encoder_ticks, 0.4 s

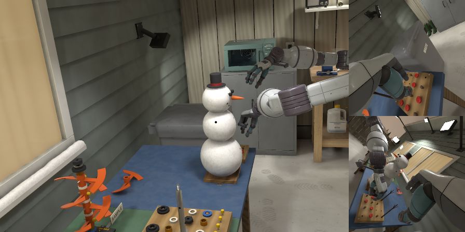R joints 51 67 -30 100 116 -45 -63, 718 -344 356, 46 32 -83, 33 80 49, 78, tips 21 9 153, 30 107 154, 6 107 154. L joints 92 19 -103 90 32 -46 49, 756 -144 119, 28 8 -96, -68 72 -14, 10, tips 21 -36 153, 23 -80 155, 8 -54 93. Torso joints 535. Base. Camera 484 1828 914, 31 -90 -32, -95 -30 -10
2624,2807,1706,3187,3371,1537,1332,78,21,9,153,30,107,154,6,107,154,3096,2263,875,3075,2412,1530,2604,10,21,-36,153,23,-80,155,8,-54,93,535,0,0,2048

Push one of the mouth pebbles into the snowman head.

2622,2807,1706,3188,3371,1539,1333,78,21,8,153,30,107,154,6,106,154,3105,2194,820,2945,2586,1599,2460,10,21,-36,153,23,-79,155,8,-54,92,535,0,0,2048
